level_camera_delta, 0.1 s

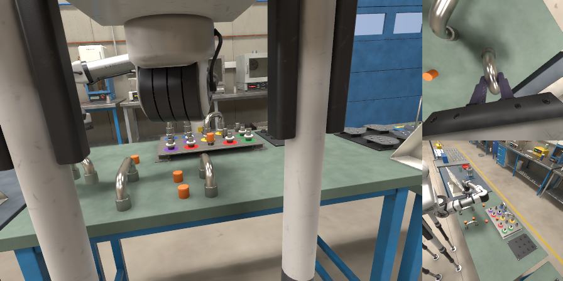R -405 212 626, 0 100 0, -41 0 -91, 25. Base. Camera 313, -2 29 96, 100 6 0

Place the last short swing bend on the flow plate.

R500454500500500500489
